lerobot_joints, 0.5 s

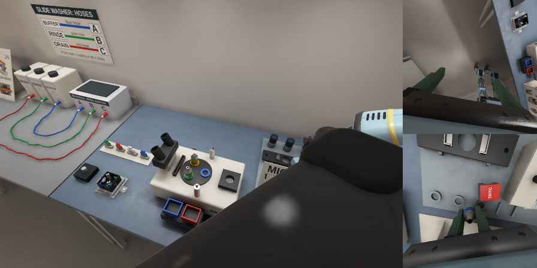R joints 57 100 -90 116 -104 49 49, 215 -527 69, 0 1 -100, -46 -89 -1, 25. L joints 113 68 -76 120 107 -109 56, 348 326 406, 0 -1 -100, 0 -100 1, 110. Torso joints 505. Base. Head -32 44. Camera 99 -44 654, 61 -38 -69, -53 -85 0
{"right_j1.pos": 57.3, "right_j2.pos": 99.8, "right_j3.pos": -90.2, "right_j4.pos": 116.1, "right_j5.pos": -104.3, "right_j6.pos": 48.6, "right_j7.pos": 48.6, "right_grip.pos": 23, "left_j1.pos": 112.6, "left_j2.pos": 67.9, "left_j3.pos": -76.1, "left_j4.pos": 120.4, "left_j5.pos": 107.3, "left_j6.pos": -108.6, "left_j7.pos": 55.8, "left_grip.pos": 100, "t1.pos": 504.9, "forward.pos": 0.0, "left.pos": 0.0, "turn_left.pos": 0.0, "pan.pos": -32.0, "tilt.pos": 44.0}

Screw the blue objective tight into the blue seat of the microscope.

{"right_j1.pos": 63.3, "right_j2.pos": 86.0, "right_j3.pos": -78.6, "right_j4.pos": 118.4, "right_j5.pos": -104.8, "right_j6.pos": 68.6, "right_j7.pos": 48.6, "right_grip.pos": 1, "left_j1.pos": 112.6, "left_j2.pos": 68.0, "left_j3.pos": -76.1, "left_j4.pos": 120.4, "left_j5.pos": 107.3, "left_j6.pos": -108.6, "left_j7.pos": 55.7, "left_grip.pos": 100, "t1.pos": 504.9, "forward.pos": -0.2, "left.pos": 0.1, "turn_left.pos": 0.0, "pan.pos": -32.2, "tilt.pos": 44.1}
